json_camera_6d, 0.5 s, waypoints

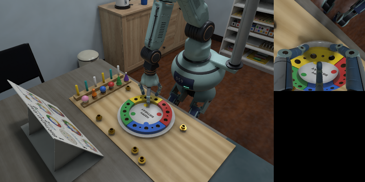R 68 26 1074, 1 78 63, 78 39 -50, 66, tips 0 -41 146, 35 21 147, -35 20 147. Base. Camera 744, 0 -78 -63
{"arm": {"position": [0.068, 0.026, 1.074], "rotation": [0.630, -0.494, 0.599, 0.776, 0.388, -0.497], "gripper": 0.066, "thumb": [0.000, -0.041, 0.146], "index": [0.035, 0.021, 0.147], "middle": [-0.035, 0.020, 0.147]}, "base": [0.000, 0.000, 0.000]}

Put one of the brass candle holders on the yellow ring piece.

{"arm": {"position": [0.005, -0.034, 1.090], "rotation": [0.757, -0.416, 0.504, 0.653, 0.472, -0.592], "gripper": 0.034, "thumb": [0.000, -0.026, 0.146], "index": [0.021, 0.012, 0.145], "middle": [-0.021, 0.012, 0.145]}, "base": [0.000, 0.000, 0.000]}
